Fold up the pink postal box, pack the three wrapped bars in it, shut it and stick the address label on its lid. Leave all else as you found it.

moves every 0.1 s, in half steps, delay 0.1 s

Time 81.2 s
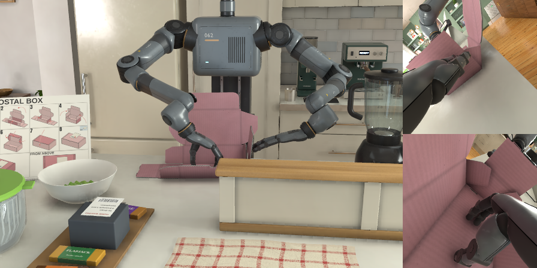C516 R499645657500600500600500499060t518509624i527585625m506585625r484585621e428566722 L567638657472596502596528490028t558397574i533357596m506347601r478356597e635578728

L499496494
Rt501504500
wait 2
Rm500499500
Rt500504499i500496499 L500504498
Lm500501500
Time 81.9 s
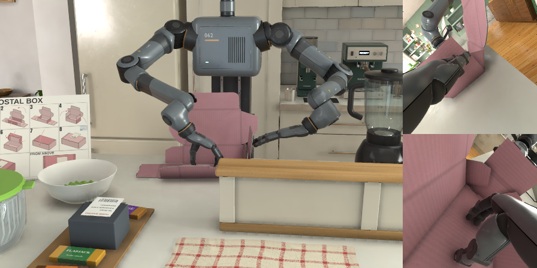C516 R499645657500600500600500499060t518509624i527585625m506585625r484585621e428566722 L567636656472596503595528488029t558397574i533357596m506346600r478356597e635578728

Rt500504500 Lm500501500
Lm500501501
Lm500501501
Ri500497501m500499501 Lm500499500
Rt499504500 Lt510507504i499505505m500502502
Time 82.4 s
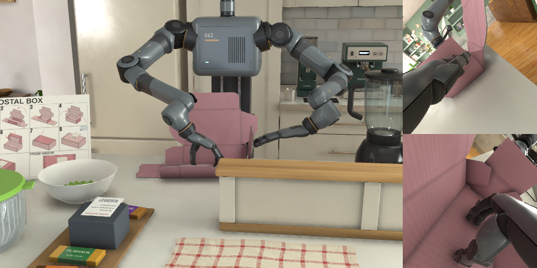C516 R499645657500600499600500498059t518509623i527584624m506585624r484585621e428566722 L568636657472596503595528488028t558397574i533357596m506347601r478356597e635578728

Ri500498501 Lt522532520i499511512m500508508r501505505
Lt514562538i497527522m500527518r502516514
Rt499503501 Lt481586546i497528521m500538520r503527520
Lt441588532i498521513m500535514r503530518
Rt499502500 Lt443562514i499513507m500521507
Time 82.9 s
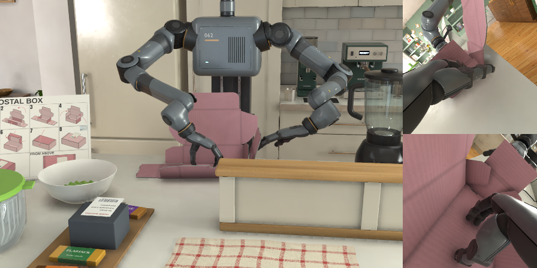C516 R499645657500600500600500498058t517510624i527584625m506585625r484585621e428566722 L568636657472596503595528488067t567465617i530384619m506378621r480376614e635578728

Ri500499500 Lt467533500i499508503m500510502r501513505
Lt487514496
Rt499501500 Lt494505498r500502500
Lt495502499
hold
